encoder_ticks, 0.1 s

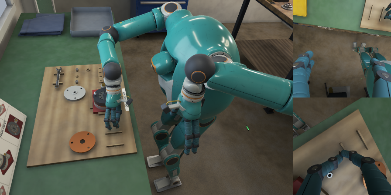R joints 85 20 -68 93 73 -72 35, 398 155 46, 4 38 -93, 58 74 33, 8, tips 0 -7 145, 12 5 146, -12 31 147. L joints 95 128 -61 134 -57 96 -59, 233 399 265, 1 0 -100, 0 -100 0, 126, tips 0 75 145, 12 -74 147, -12 -74 147. Torso joints 471. Base. Camera 498 779 822, -25 -67 -69, -96 28 7
3017,2272,1271,3111,2883,1227,2443,8,0,-7,145,12,5,146,-12,31,147,3127,3509,1356,3567,1396,3145,1382,126,0,75,145,12,-74,147,-12,-74,147,471,0,0,2048

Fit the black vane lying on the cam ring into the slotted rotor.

3073,2235,1262,3058,2925,1144,2457,0,0,-3,143,12,1,145,-12,31,147,3127,3509,1356,3568,1396,3145,1382,126,0,75,145,12,-74,147,-12,-74,147,471,0,0,2048
